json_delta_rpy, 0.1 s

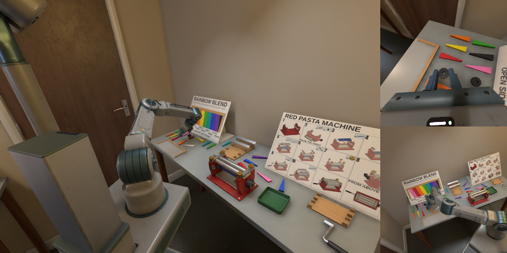R 695 185 837, 5 66 -75, 100 -4 3, 26. Base. Camera -308 -415 1371, 82 42 -38, 41 -91 -13

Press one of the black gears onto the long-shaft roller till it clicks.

{"arm": {"position": {"x": -11.0, "y": -8.5, "z": 6.5}, "rotation": {"roll": -1.7, "pitch": -2.0, "yaw": 8.9}, "grip": 0.00}}
